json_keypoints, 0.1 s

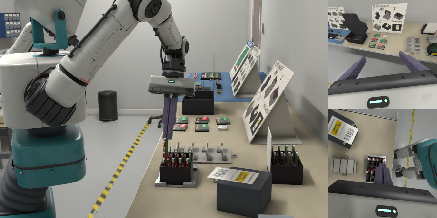R 367 -119 138, -20 -24 -95, -88 46 7, 1. L 264 387 316, 79 -5 -61, -6 -100 0, 128. Base. Camera 16 -1184 474, 30 93 -22, 95 -31 -2
{"right": {"points": [391.4, -89.8, 252.0, 376.7, -123.5, 137.3, 357.8, -113.7, 138.8]}, "left": {"points": [169.4, 392.4, 390.0, 259.7, 312.9, 316.5, 268.3, 460.6, 316.3]}, "base": [0.0, 0.0, 0.000]}

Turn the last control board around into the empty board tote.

{"right": {"points": [391.4, -90.5, 237.4, 376.1, -124.0, 122.7, 358.4, -114.7, 124.1]}, "left": {"points": [169.6, 392.3, 390.1, 259.8, 312.8, 316.5, 268.4, 460.6, 316.2]}, "base": [-0.1, 0.0, 0.000]}
